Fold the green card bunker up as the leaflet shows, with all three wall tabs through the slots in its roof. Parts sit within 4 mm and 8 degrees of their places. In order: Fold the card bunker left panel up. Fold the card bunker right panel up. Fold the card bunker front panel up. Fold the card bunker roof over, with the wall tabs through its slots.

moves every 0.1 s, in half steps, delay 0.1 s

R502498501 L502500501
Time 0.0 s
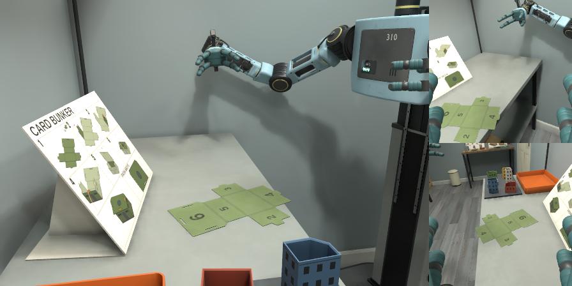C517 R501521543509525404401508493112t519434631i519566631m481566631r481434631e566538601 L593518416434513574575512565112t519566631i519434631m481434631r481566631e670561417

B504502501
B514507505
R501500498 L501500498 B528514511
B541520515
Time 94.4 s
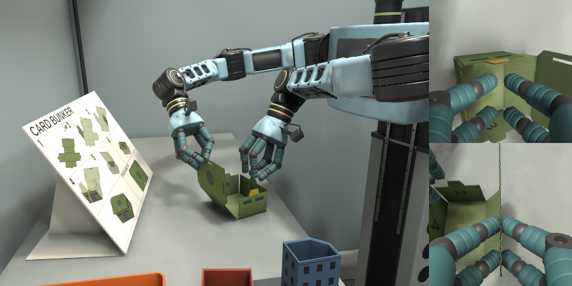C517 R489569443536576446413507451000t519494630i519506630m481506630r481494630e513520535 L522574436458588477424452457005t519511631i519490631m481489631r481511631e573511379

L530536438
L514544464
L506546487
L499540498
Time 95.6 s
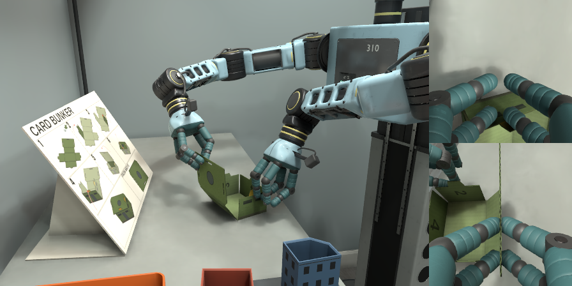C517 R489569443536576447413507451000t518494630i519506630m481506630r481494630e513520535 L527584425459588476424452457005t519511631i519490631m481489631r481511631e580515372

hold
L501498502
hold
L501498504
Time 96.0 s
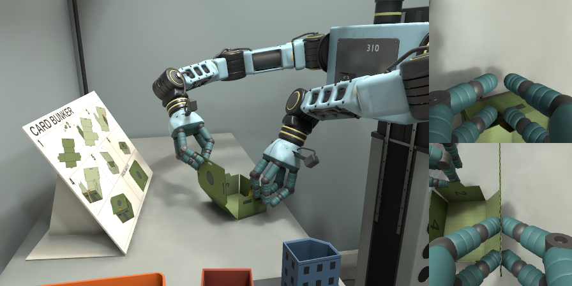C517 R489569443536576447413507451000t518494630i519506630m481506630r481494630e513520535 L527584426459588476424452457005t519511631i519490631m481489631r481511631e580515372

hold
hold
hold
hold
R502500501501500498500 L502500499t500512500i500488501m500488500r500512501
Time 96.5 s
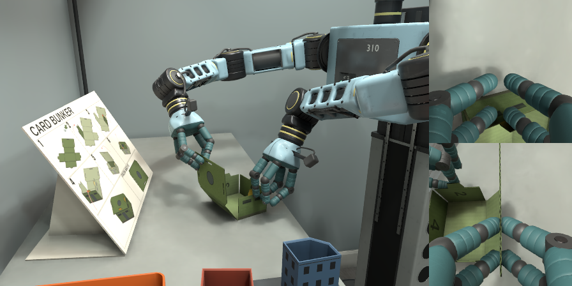C517 R489569443536576447413507451000t518494630i519506630m481506630r481494630e513520535 L526584426459588476424452457005t519511631i519490631m481489631r481511631e579515372

L504498495t500524500i500476501m500476500r500524501
R504500501500500500500 L506492493t500527500i500472500m500472499r500528500
R507498504496500505500 L508482494
R514498508491500516500 L511470497m500489499
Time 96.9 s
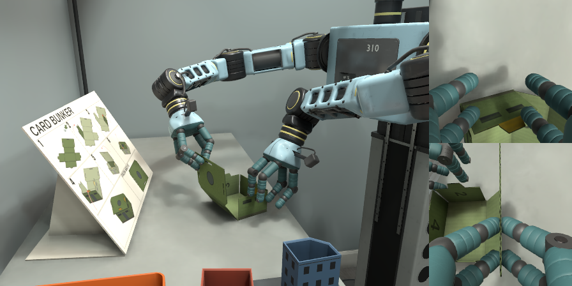C517 R489569443537576447413508451000t518494630i519506630m481506630r481494630e513520535 L527584425459588476424452457050t519534631i519468632m481467632r481533632e580514372

R521498512487500525500 L514460502
R527498516483500533500 L520454512503500497500i500498500
R529500516480500536500 L523452521504500495500
R531502517480498536500 L527456530505500489500
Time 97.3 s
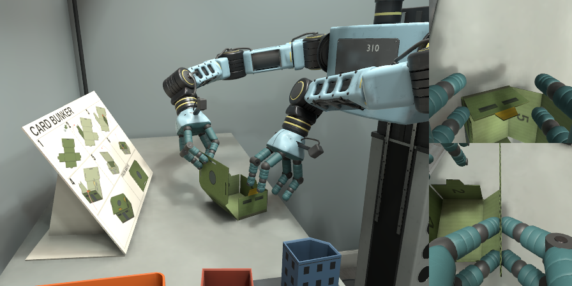C517 R492569445527576441413493451000t518494630i519506630m481506630r481494630e514520543 L529578426459588477423453457063t519539631i519460631m481461631r481540631e581512371

R531504517479498538500 L531460538506500487500
R531506517479498538500 L529462545506500485500
R529506514479500538500 L524464548508500486500
R529508514477500537500 L513464549508500486500
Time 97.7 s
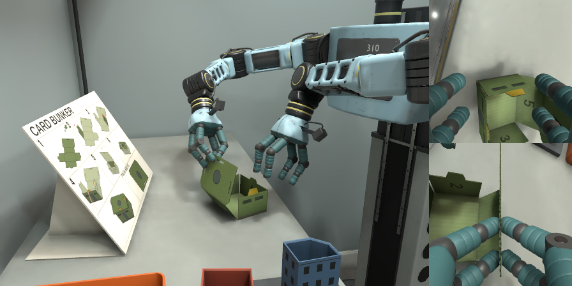C517 R496570447512573433417470453000t518494630i519506630m481506630r481494630e517520554 L533572432465591480420459455063t519539631i519460631m481461631r481540631e580510372

R529510514480500536500 L502466551508500488500e473484530
R529512514479498538500e523502544 L489470547505500489500
R527514514479498538500 L480474540504500493500
R525514513480498536500 L474478528504500495500
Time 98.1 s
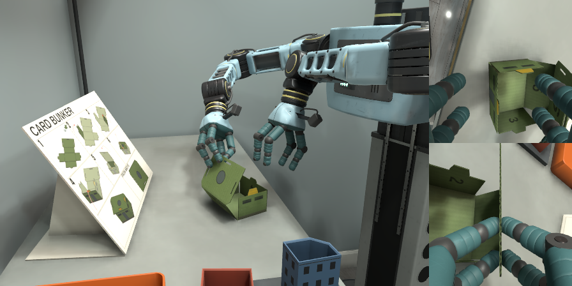C517 R499571449497566425425449457000t518494630i519506630m481506630r481494630e521521562 L533567440471594483418467454063t519539631i519460631m481461631r481540631e575508377

R526514511480500534500 L470488517
R523510508485500525500 L469496506
R521504506489500518500 L469506500
R521502508492500514500 L470516496
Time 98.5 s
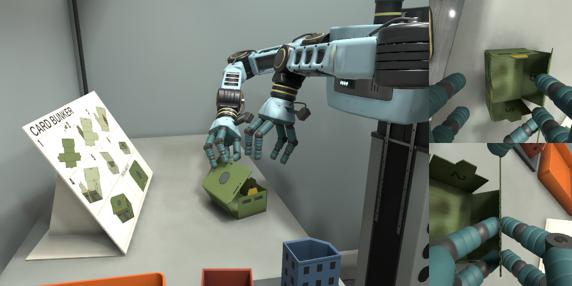C517 R502573451487557419436433463000t518494630i519506630m481506630r481494630e524523568 L528565442473595484417469453063t519539631i519460631m481461631r481540631e572506381

R525502509492500514500 L471524494500500500500
R528502512492500514500 L472528494
R528502512491500516500 L474530495
R524502511492500512500 L477530494
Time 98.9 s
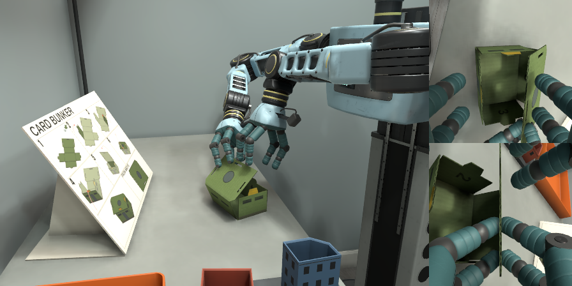C517 R506573453483552416441426467000t518494630i519506630m481506630r481494630e527525571 L523568442474595484417469453063t519539631i519460631m481461631r481540631e571508382

R519502507495498511500 L479528494
L483522495
R508500502 L487516496
hold
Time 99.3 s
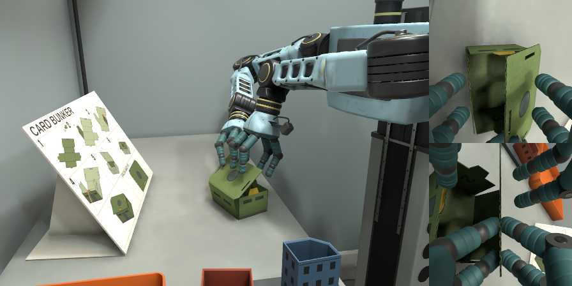C517 R508573454481548415445422468000t518494630i519506630m481506630r481494630e530528574 L520573441474595484417469453063t519539631i519460631m481461631r481540631e570510383

hold
hold
hold
L508506502
L513512506502498501500
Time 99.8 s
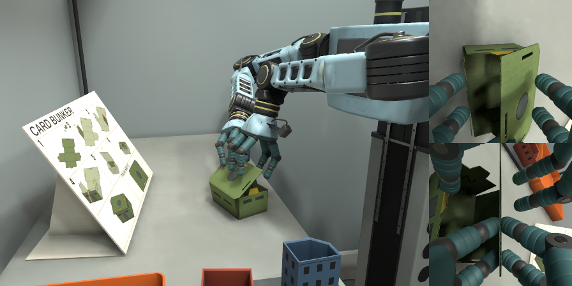C517 R508573454481548414446422468000t518494630i519506630m481506630r481494630e530528574 L519574441473595484417469453063t519539631i519460631m481461631r481540631e570511383

L515516506
Rt501511495i499483491m499483492r499517491 L513514506
R502498499t500504498i500494497m500494497r500506497 L509510505
R501498498t500499500i500501500m500501500r500499500 L508506502
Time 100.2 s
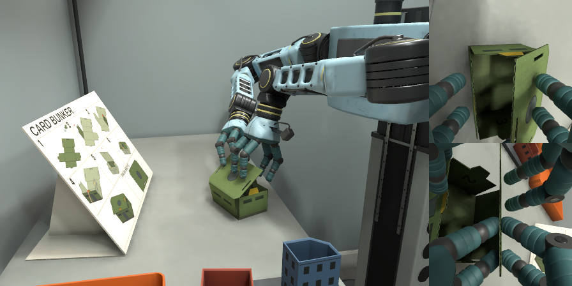C517 R508573454481548414446422468000t519494630i519506630m481506630r481494630e530528574 L521576442473595485418469452063t519539631i519460631m481461631r481540631e570512383

R501496498t500497500i500503500m500503500r500497500
R499496498t500495500i500505500m500505500r500495500 L504502499
R499494498t500490500i500510500m500510500r500490500
R501494498t500490500i500508500m500508500 Lr500499500
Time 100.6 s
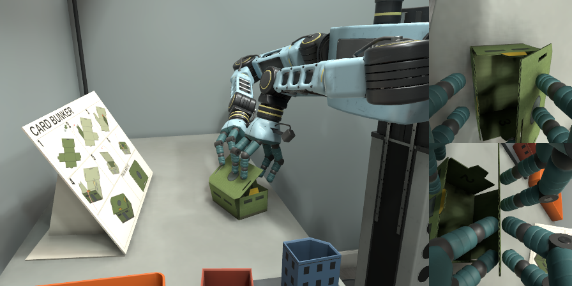C517 R508573454481548414446422468004t519490630i519510630m481510631r481490630e530528574 L521577442473595485418469452064t519540631i519460631m481461631r481541631e570512383

R502490507501500498500t500494500
R505488518504498495500
R503482532505496489500t500500501i500501501r500499501
R502480544509494484500
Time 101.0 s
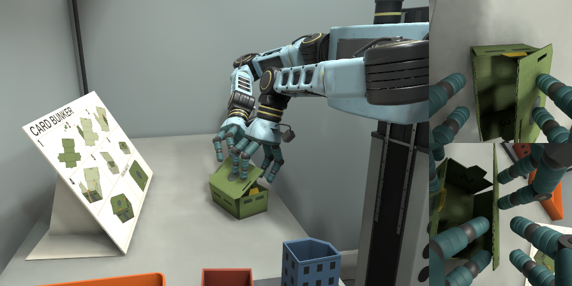C517 R508572455482549415445423467018t519482630i519517630m481517631r481483630e530526575 L521577442473595485418469452064t519540631i519460631m481461631r481540631e570512383

R494478552512492480500
R487478554513492477500
R485480548512492479500
R488482536510492480500e515498514
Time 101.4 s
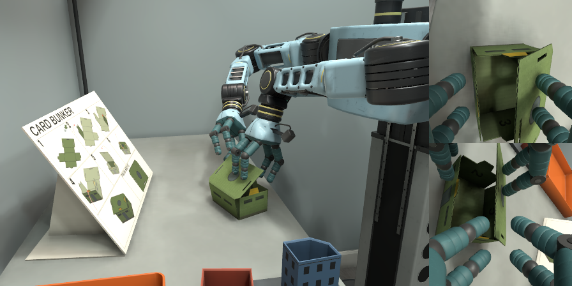C517 R506569464490556418438432461019t519482631i519517631m481517631r481482631e532518579 L521577442473595485418469452064t519540631i519460631m481461631r481540631e570512383

R492486521
hold
R501496504501498496500
R502498501
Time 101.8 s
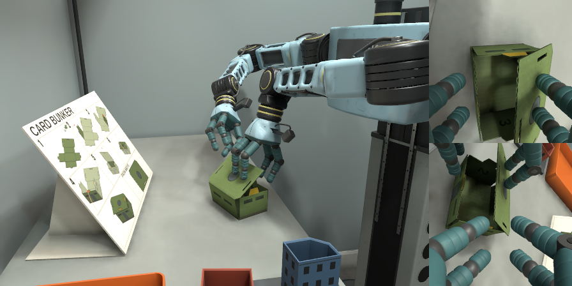C517 R505567467497559419435437457019t519482631i519517631m481517631r481482631e534517581 L521577442473595485418469452064t519540631i519460631m481461631r481540631e570512383

hold
hold
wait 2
L506502502
L510504503
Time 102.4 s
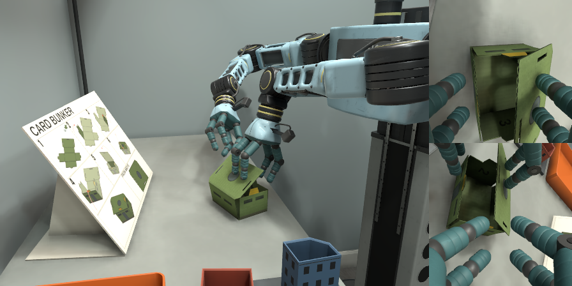C517 R505567468497559419435438457019t519482631i519517631m481517631r481482631e534517581 L521577442473595485418469452064t519540631i519460631m481461631r481540631e570512383

L513506506
L513506506
L513508506
L513508506
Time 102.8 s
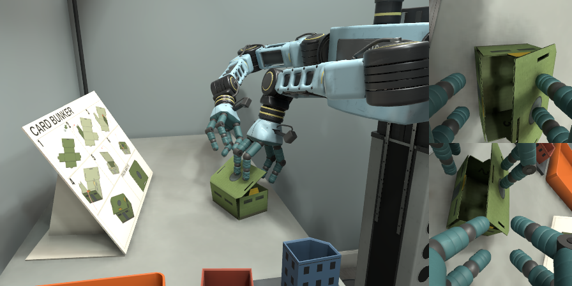C517 R505567467497559419435438457019t519482631i519517631m481517631r481482631e534517581 L522578443473595485418469452064t519540631i519460631m481461631r481540631e570513383

L515508506
L515508506
L515508506
L513510506
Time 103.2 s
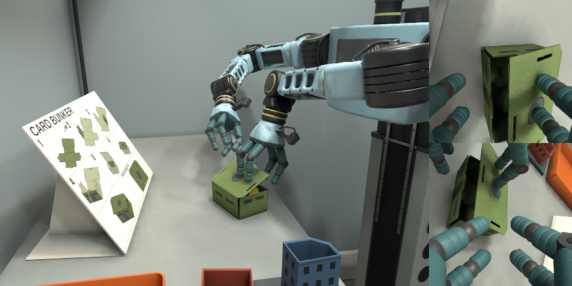C517 R505567467497559419435438457019t519482631i519517631m481517631r481482631e534517581 L524579444473595485418469452064t519540631i519460631m481461631r481540631e570513384

L511510505
L511512505
L510512503
L510514503
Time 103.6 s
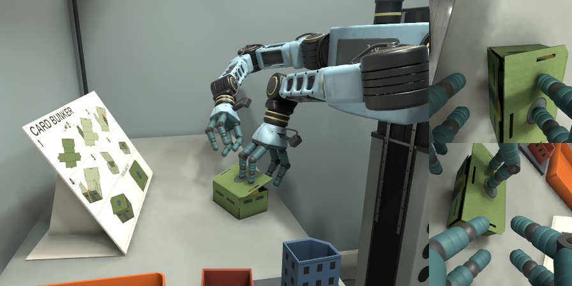C517 R505567467497559419435438457019t519482631i519517631m481517631r481482631e534517581 L526581445473595485418469452064t519540631i519460631m481461631r481540631e570514384

L508514502
L508516502
L506516502
L506518502
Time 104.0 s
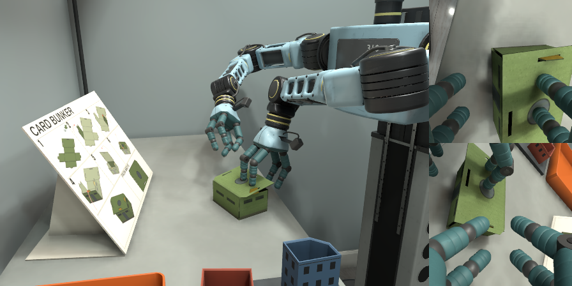C517 R505567467497559419435438457019t519482631i519517631m481517631r481482631e534517581 L527583446473595484418469452065t519541631i519460631m481461631r481541631e569515384

L506516502
L504518499
L504514499t500497500r500497501
Lt500498500i500502500m500501500
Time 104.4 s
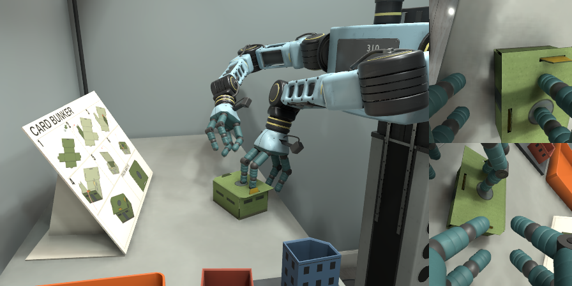C517 R505567467497559419435438457019t519482631i519517631m481517631r481482631e534517581 L527585446473595484418468452066t519542631i519460631m481461631r481542631e569517385

Lr500497500
Lt500498500
L502506499m500501500
hold
Ri500501500m500501501r500499500
R502496501t500488500i500513500m500513501r500488500 L502502499
R499492502503500497500t500476500i500525500m500525501r500476500 L502498499t500499500i500497500m500498500r500499500
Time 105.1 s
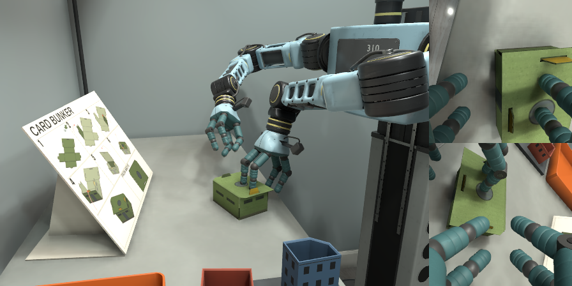C517 R505567468497559419435438457019t519482631i519518631m481518631r481482631e534517581 L527585446472595484418468452065t519543631i519462631m481461631r481543631e569517385

R496486507504500495500t500466500i500535500m500535500r500466500 L502492499t500501500i500495500m500495500r500501500
R495480511507500491500t500462499i500539499m500539499r500461499 L502484499i500495500
R494474513507500490500t500474499m500529499r500470499 L502474499i500496500m500496500
R494472515508500488500t500485499 L502462499
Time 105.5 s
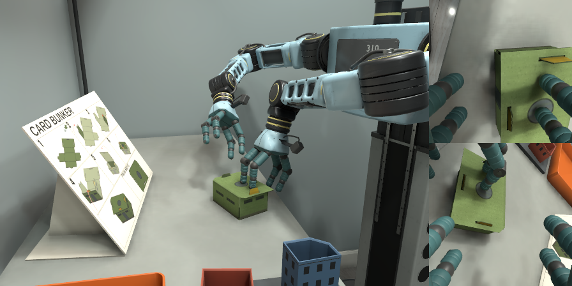C517 R504566469499561421433441455095t519443632i519554633m481554633r481446632e534517581 L527584446473595484418469452070t519544631i519458631m481458631r481543631e569517385

R492474514508500488500 L505450497
R492474514508500486500 L510438494m500499500
R492472514508500488500 L517432490501500502500t500512500i500488500m500487500r500512500
R494472515508500486500i500501500 L528432481503500503500t500520501i500478500m500477500r500523500
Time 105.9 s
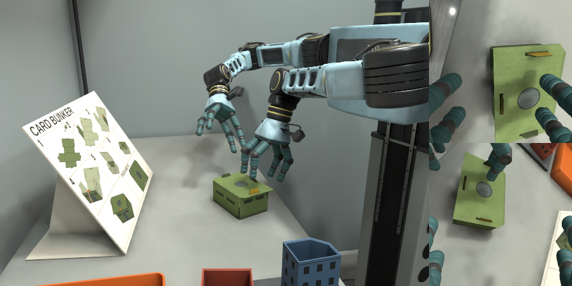C517 R503562471504564423429448453112t519434631i519565631m481566631r481434631e534516581 L528576445473595485418469452072t519544631i519456631m481456631r481544631e570514384

R494472515508500488500 L537436473507500504500r500521500
R494472515508500488500 L544442462509498505500t500512500
R492474512508500488500 L547446457511498505500
R492474514508500488500 L550450456510500507500m500499500
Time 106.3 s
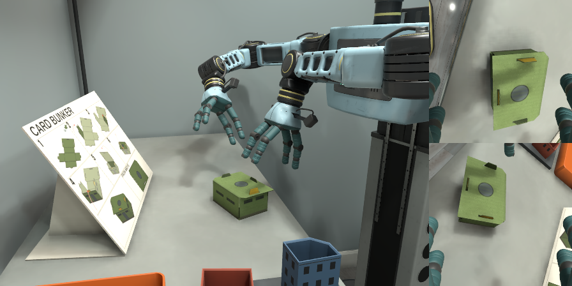C517 R501557474508567426425455451112t519434631i519566631m481566631r481433631e534514581 L533566442471595488419469451112t519565632i519435631m481434631r481565631e574509378

R492476512508500488500 L547454457510500507500
R494476513507500490500 L544460460509500505500
R495480509505500491500 L538466467507500504500
R496484507504500493500 L530474473505500504500
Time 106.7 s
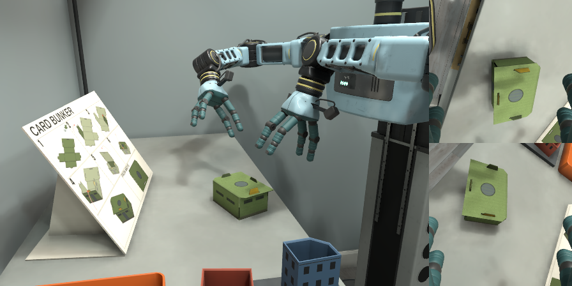C517 R500554476513569429423462449112t519434631i519566631m481566631r481433631e533514580 L540559435467594494420469449112t519566631i519434631m481434631r481566631e584507368

R498490506 L521482483504500501500
hold
hold
hold
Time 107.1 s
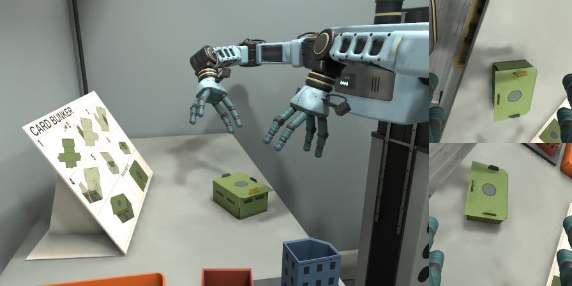C517 R499552477514570430422465449112t519434631i519566631m481566631r481433631e533513580 L543556433466594496420469449112t519566631i519434631m481434631r481566631e590506364

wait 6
L502498499
Le503496497
hold
hold
hold
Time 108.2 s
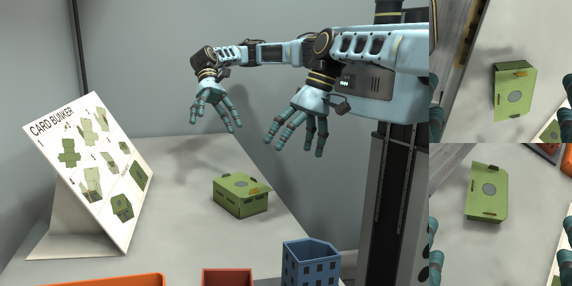C517 R499552477514570430422465449112t519434631i519566631m481566631r481433631e533513580 L543556432467594496420469448112t519566631i519434631m481434631r481566631e590506364

hold
hold
hold
hold
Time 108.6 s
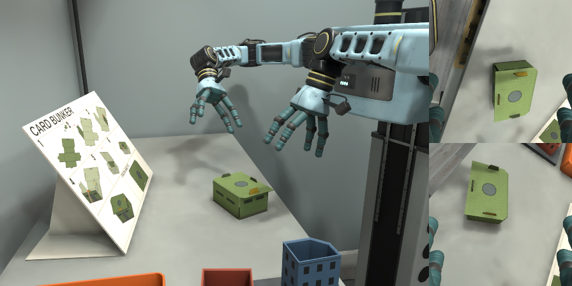C517 R499552477514570430422465449112t519434631i519566631m481566631r481433631e533513580 L543556432467594496420469448112t519566631i519434631m481434631r481566631e590506364

done
